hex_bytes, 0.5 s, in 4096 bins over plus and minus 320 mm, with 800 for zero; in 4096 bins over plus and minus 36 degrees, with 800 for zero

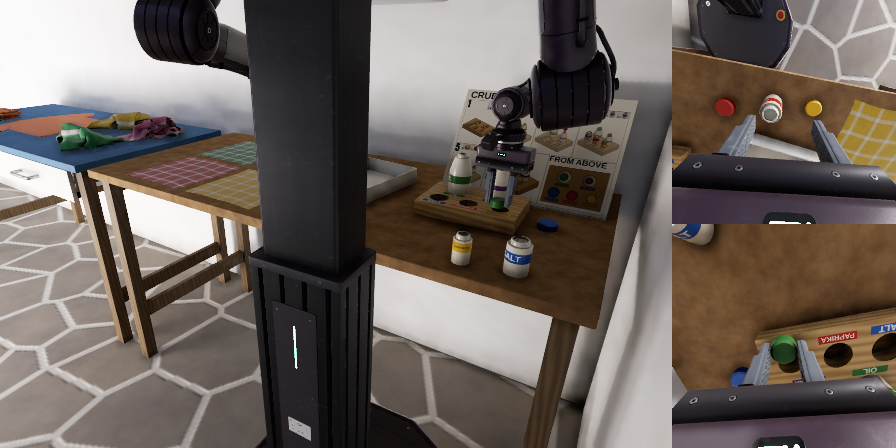R 360 352 916, 0 100 0, -78 0 63, 32. L -86 285 986, 0 100 0, -88 0 47, 70. Base. Camera 1232, 0 41 91, 100 1 0

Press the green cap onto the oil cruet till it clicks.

6EC9B87097FB7F581DFF27FF8058018008008005D1800800800
